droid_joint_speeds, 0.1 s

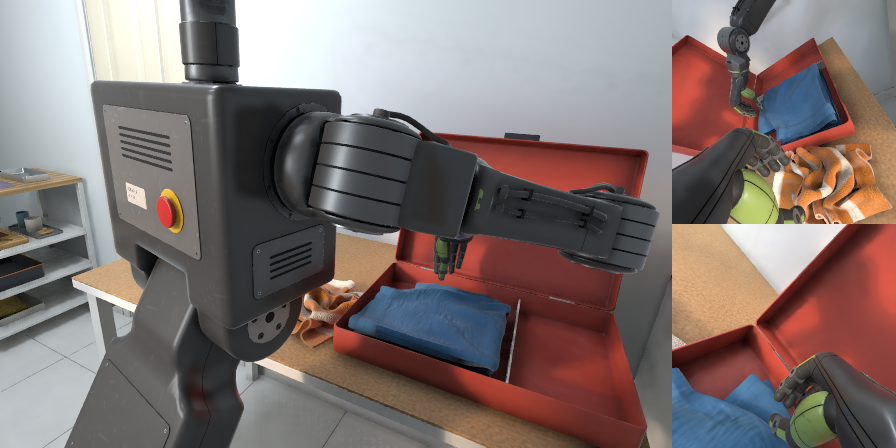R joints 74 37 -90 93 58 -47 31, 546 -87 105, 0 1 -100, 82 57 0, 13, tips 15 33 124, 21 61 125, 4 61 125, -12 62 121, -27 64 109. L joints 70 72 -78 143 71 -54 16, 314 150 193, 1 0 -100, -53 85 -1, 50, tips 15 -15 124, 21 -79 125, 4 -80 126, -13 -80 121, -28 -82 109. Torso joints 467. Base. Camera -256 -432 501, 73 61 -33, 65 -76 4

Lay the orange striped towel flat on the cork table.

[0.18, 0.47, 0.12, 0.30, 0.39, -0.11, -0.33, 0.79, -0.001, -0.015, 0.001, 0.000, 0.013, -0.001, 0.000, 0.013, 0.000, 0.000, 0.000, 0.000, -0.002, 0.010, 0.000, 0.00, 0.00, 0.00, -0.01, 0.01, 0.00, -0.01, 0.48, 0.000, 0.000, 0.000, 0.000, 0.000, 0.000, 0.000, 0.000, 0.000, 0.000, 0.000, 0.000, 0.000, 0.000, 0.000, 0.000, 0.000, 0.000, 0.00]
